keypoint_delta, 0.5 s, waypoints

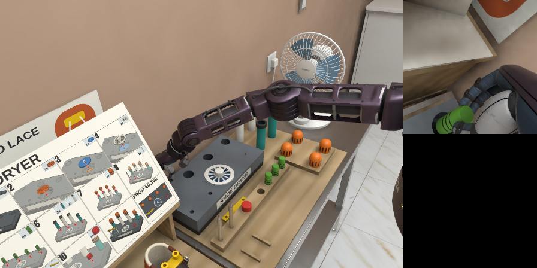R -168 660 709, -1 100 -1, -99 -1 15, 17, tips 13 24 104, 20 53 105, 5 53 105, -9 36 47, -18 35 42. Base. Camera 794, -4 57 82, 100 8 0

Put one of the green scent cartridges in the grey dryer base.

R501536500484499501514500497t502515495i499492498m500493497r500500500l500500500 B500500500
